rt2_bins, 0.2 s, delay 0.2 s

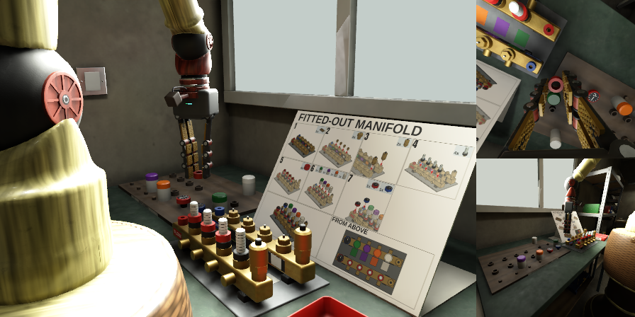R 320 390 998, 0 1 -100, -69 72 1, 24. Base. Camera 104 -442 1215, 34 91 -22, 93 -36 -3

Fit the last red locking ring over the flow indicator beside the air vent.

0 126 83 133 128 128 141 215 128 128 128
